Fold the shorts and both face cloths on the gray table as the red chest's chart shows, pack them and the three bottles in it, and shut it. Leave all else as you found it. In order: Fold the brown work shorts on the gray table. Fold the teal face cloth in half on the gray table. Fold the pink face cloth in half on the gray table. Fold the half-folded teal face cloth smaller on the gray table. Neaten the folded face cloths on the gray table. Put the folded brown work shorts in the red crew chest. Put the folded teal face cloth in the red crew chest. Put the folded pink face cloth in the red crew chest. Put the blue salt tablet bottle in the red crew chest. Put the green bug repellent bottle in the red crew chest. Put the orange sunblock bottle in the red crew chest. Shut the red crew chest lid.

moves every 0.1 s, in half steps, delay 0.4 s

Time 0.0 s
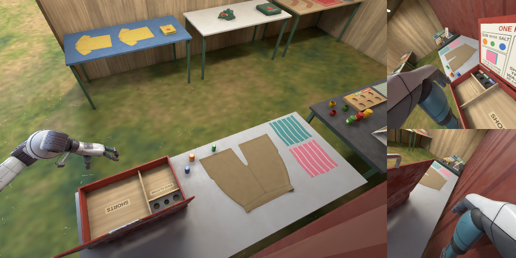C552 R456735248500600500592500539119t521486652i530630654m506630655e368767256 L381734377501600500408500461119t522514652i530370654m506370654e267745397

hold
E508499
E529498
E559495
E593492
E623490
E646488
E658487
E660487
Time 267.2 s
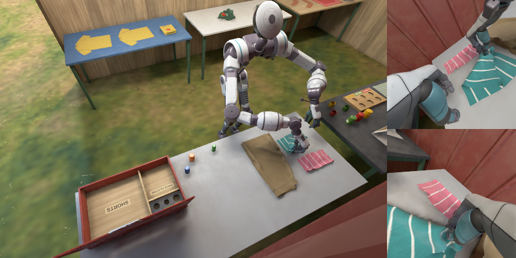C552 R702829460500600500564500423000t521545654i531563655m507560653e572781508 L737816517500600501466499594048t521476653i530408655m506408654e782776644

R502518492t504534485i498477489m500492495
R504516493t503524491i500490496m500500498
Rt501502497i501507500m500514500
Rt500486500i500519501m500520502
Rt500482500i499521500m500524502
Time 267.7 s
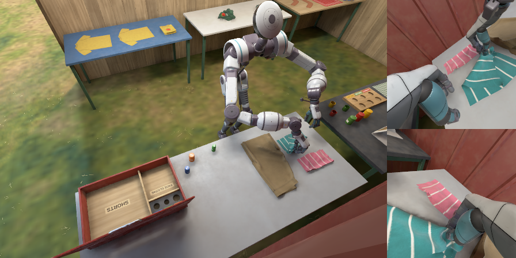C552 R702830460500600500564500423000t521545654i529562655m506559653e573781509 L737816517500600501466499594048t521476653i530408655m506408654e782776644

Ri499519499
Rt500493500i500508498
Rt500499500i500502499m500502500
hold
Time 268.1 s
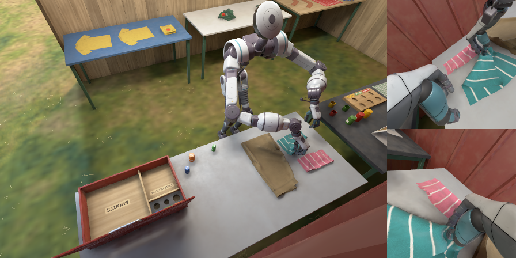C552 R703831459500600500564500423013t521541652i530574656m506574654e573781509 L737816517500600501466499594048t521476653i530408655m506408654e782776644

Ri500499501
hold
hold
hold
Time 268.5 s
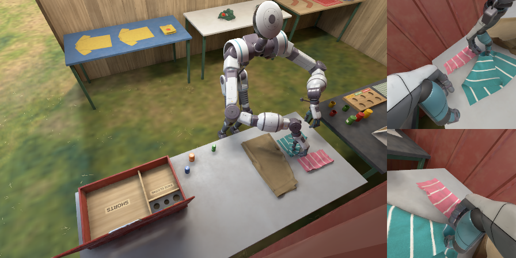C552 R703831459500600499564500423036t521530653i530586655m506586654e573781509 L737816517500600501466499594048t521476653i530408655m506408654e782776644

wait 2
R500492500t500499501i500501500e498490495 L498500495
R499482502m500501500 L496502491500498500500
R497472501500502500500t500499500 L495504488
R496470503i500501500 L493504487500498500500
R494466506500502500500t500499500m500501500 L492504486498496499500
R491466511 L492506486t500499500i500501500m500501500
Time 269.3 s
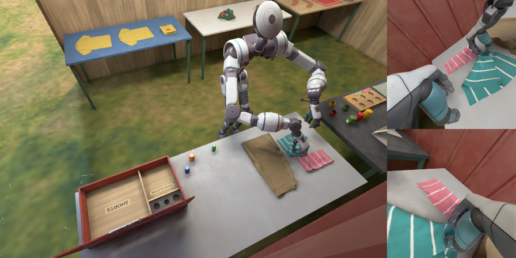C552 R702830459500600499564500423037t521529654i530586655m506586654e573780508 L737816516500600501466499594048t521476653i530408655m506408654e781777643

R488464516502502501500t500499500i500501500m500501500 L491510483500496500500
R485464519502504501500m500501500 L492510482
R479468525t500499500i500501500m500501500 L492514482500496500500
R474474529500502500500e471490498 L493516484e493506484
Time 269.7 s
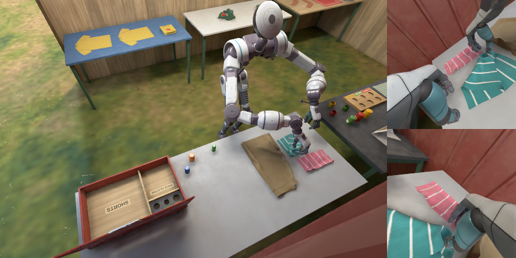C552 R701823461500600499563499422039t521528653i530587655m506587655e571778507 L736818514500600500464500593048t521476653i530408655m506408654e780779640

R473480535500502500500t500498500i500501500m500501500e469492498 L490516485500496500500
R469488538t500499500 L493516484498496499500
R467500541502502501500t501498500i500502500m500502500 L493522487498496499500
R467508539t501499500i500501500m500501500 L495522488t500499500i500501500
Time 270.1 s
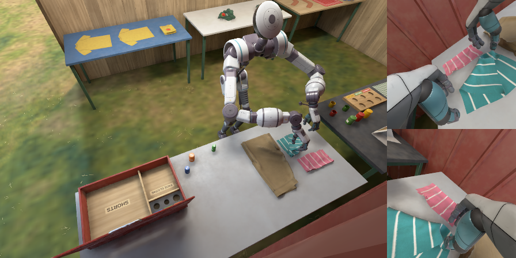C552 R698817465500600500562500421040t521528653i530588655m506588655e569777507 L734820511500600500461500592047t521476653i530409655m506409654e778781637

R471516539502502501500i500502500m500502500 L494522490500496500500
R473524535i500501500m500501500 L496524491500496500500
R476532530500502500500t500499500m500501500 L497524494500496500500
R478538527500502500500 L497524494m500501500
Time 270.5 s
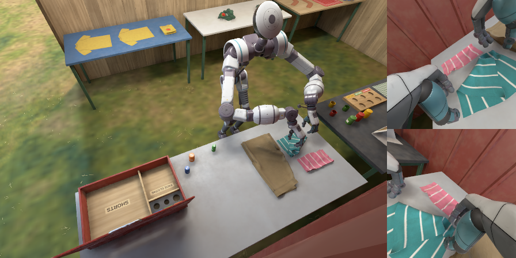C552 R692816472500600500560500420043t521526653i530590655m506590655e562777507 L733824508500600500459500591047t521476653i530409655m506409654e777783634

R482540520t500498500i500501500m500501500e482512511 L496522495500496500500
R487540515502502501500e487510511 L497522496
R491540511e491514511 L499520497
R494538510500502500500e494516510 L501520498498498499500
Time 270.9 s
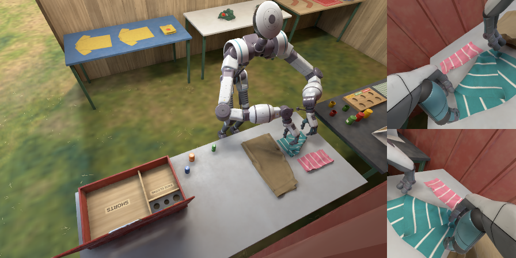C552 R686821479500600500559499420045t522526653i530591655m506591655e556780510 L732828506500600500457500590045t522475653i530410655m506409654e775786633

R496538507 L500520500
R498530503 L500516500
R499528502 L500512500
R499522502 L498512499
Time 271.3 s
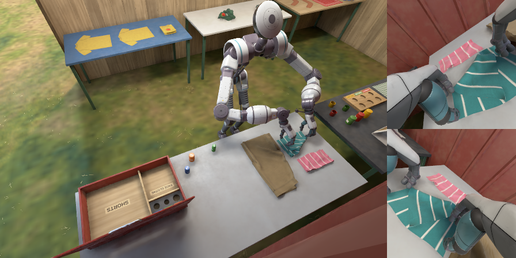C552 R684829483500600500558500419047t521524653i530592655m505592655e552783513 L731833505500600500455500590045t522475653i530410655m506410654e773788632

R499514502
L500502500
hold
hold
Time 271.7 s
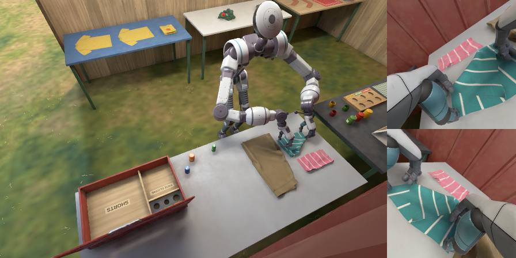C552 R683835483500600500558500418047t521524653i530592655m505592655e552786515 L731836505500600499455501589045t522475653i530410655m506410654e772789633

hold
R500502500 L500502500
R500504500 L500506500i499500499
R500506500 L500508500
R500508500 L500510500
Ri500500499
L500508500
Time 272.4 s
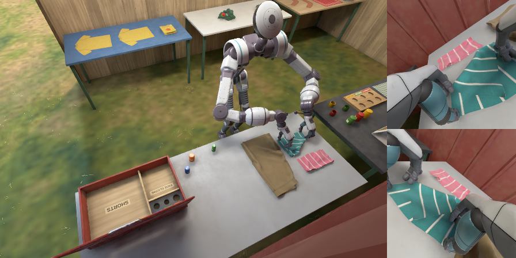C552 R683837483500600500558500419047t521524653i530592655m505592655e551787515 L731837505500600499455501589045t522475653i530410655m506410654e772790633

hold
Li501501501
Rm501501500
hold
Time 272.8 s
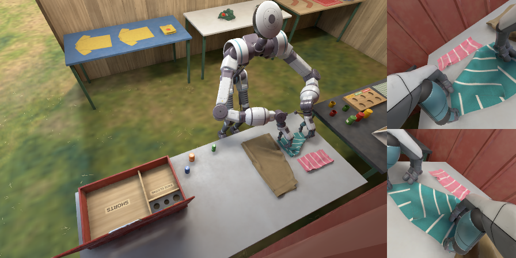C552 R683837483500600500558499419047t521524653i530592654m505592655e551787515 L731837505500600499455500589044t521474653i529409654m506410654e772790633

Rt500501500m500499500 Lt500498500i500501500m500502500
Rt500502500m500499500 L500508500500500500500t500496500i500502500m500501500
Rt501509499i500495500m500497500 L500508500498500499500t501490498i500506499m500503499
Rt502520496i500489498m500494498 Lt501482497i500511498m500505499
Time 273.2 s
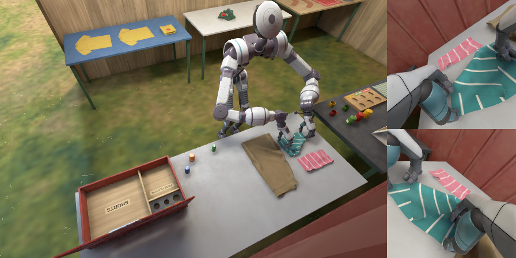C552 R683837483500600500558500419047t521524653i530592654m506592654e552787515 L731837505500600499455501589044t521475653i530410655m506410654e772790633

Rt503529493i500483497m500491498 L501506498498500499500t502479495i500513497m500507498
Rt502521494m500492498 L501506498t501486497
Rt500507499i500494500m500495500 Lt500496500i500504500m500504500
R500504500t499495503i500501501m500498501 L499504502t499504502i500499501m500501501
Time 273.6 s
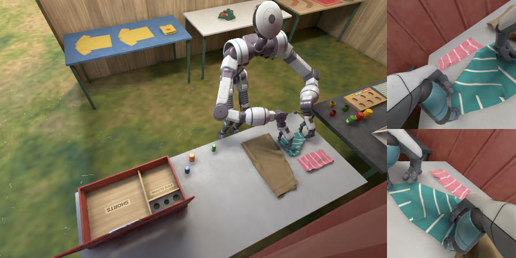C552 R683837484500600500558500419041t521529653i530589654m506590654e552787515 L731837505501600498455502589037t522470653i530414654m506412654e772790633

R500506500t498491504i500503502 Lt499506502i500497501
Rt499492503m500499501 L500508500t499505502m500501501
Rt499494502 Lt499505502i500498502
Rt499495502i500503501m500499501 Lt499506502
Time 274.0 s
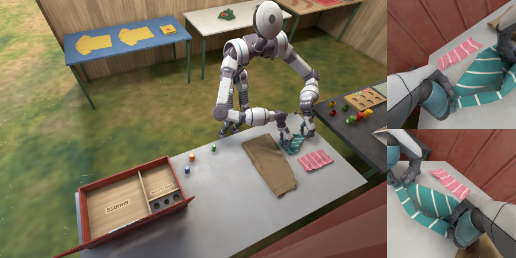C552 R683837483500600500558500419008t523550649i530575652m506581652e551787515 L731837505501600497455503589013t523455650i530424652m506418653e772790634

Ri500503501 Li500499501
Rt499494501i500504501m500501501 Lt500506501i500497500m500499500
Rt499490502i500506501m500505501 L502508501t500508501i500494500m500497500
Rt499488502i500508501m500506501 Lt499510502i500493501m500496501
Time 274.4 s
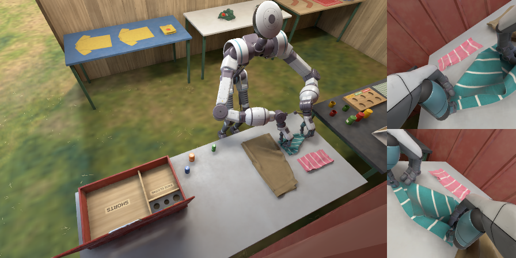C552 R683837483500600500558500419014t522544651i530576653m506580653e551787516 L731837505501600497455503589016t522457651i530422654m506419654e772790634

R498508499t500488502m500506501 L500508500t499510502i500494501m500497500
R498508499t500489501i500506501m500505501 Lt499510502i500496501
Rt500490501i500504501 Lt499510502i500497501
R500508500t500492501m499503501 Lt500510501
Rt500499500i500500501m499500500 L499508502t500505501i500501500m500501500
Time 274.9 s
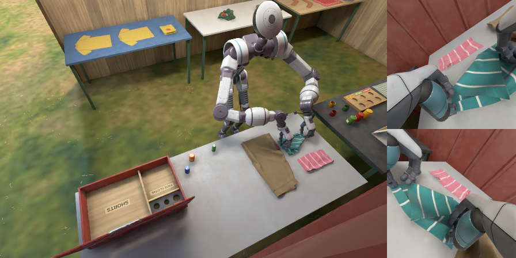C552 R683837483500600500558500419023t521538652i530582654m506582654e552787515 L731837505501600497455503589023t522461652i530418654m506417654e772790634

R501508498t500504500i500499500m500499500 Lt500502500i500502499m500502500
R501506498t501510498i500495498m500497499 Lt500497500i500504499m501500500
Rt501516497i500492498m501496499 Lt501494499i500505499m500501500
R500506500t501514497i500492498m500496499 Lt501490498i500506499m500501499
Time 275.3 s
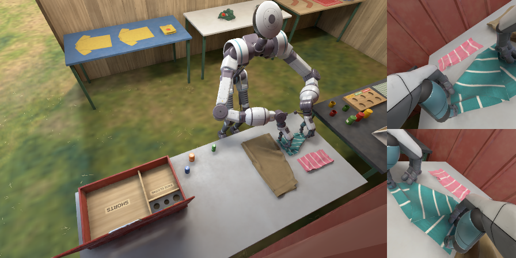C552 R683837483500600500558500419037t521529653i530586655m506586654e551787515 L731837505501600498455503589031t521466653i530415655m506415654e772790633

R500506500 Li500505499m500502499
Rt500501500i500498500m500498500 L501506498
R500506500t499497502i500501501 Lt500499500i500501500m500501500
Rt499495502i500502501m500500501 L500506500t500503501i500499501m500500501
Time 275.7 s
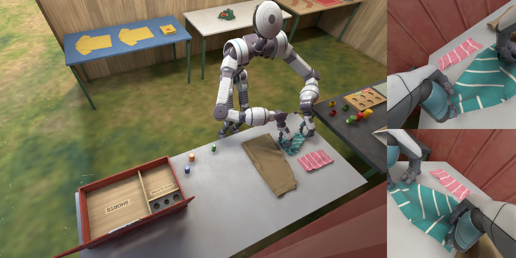C552 R683837483500600500558500419021t522540651i530580653m506583653e552787515 L731837505501600498455502589027t521465653i530419654m506417654e772790633

Li500498501
Rt499496501i500502501m500500501 L500508500t499504502
Rt500496501
Rt500496501
